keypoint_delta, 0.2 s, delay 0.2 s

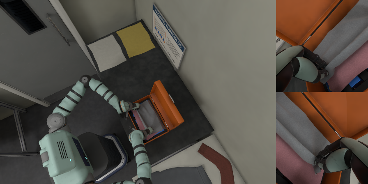R -16 1246 131, -5 100 -2, 89 5 45, 0, tips 17 40 102, 19 50 106, 4 39 102. L -102 1247 300, -5 100 -3, -89 -5 -46, 0, tips 11 -38 103, 18 -45 105, 2 -45 104. Base. Camera 1319, -7 94 33, 100 7 0

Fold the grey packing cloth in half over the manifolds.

R495508498t499521488i498478489m500498498 L495506496501501501501501501t505477488i498519491m501508496 B500500500
